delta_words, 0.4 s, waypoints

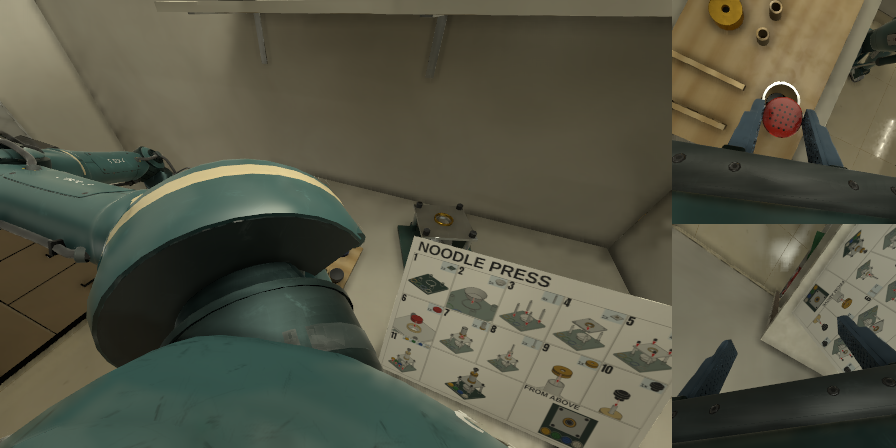R 382 230 -16, 0 100 0, -40 0 92, 110. L -327 443 474, 48 87 -10, -19 -1 -98, 42. Base. Head 66 42. Camera 590, 0 66 75, 100 0 0

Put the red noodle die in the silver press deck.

R right 0 L right 147 up 10 away 18 ccw 8 close 10 B500500500
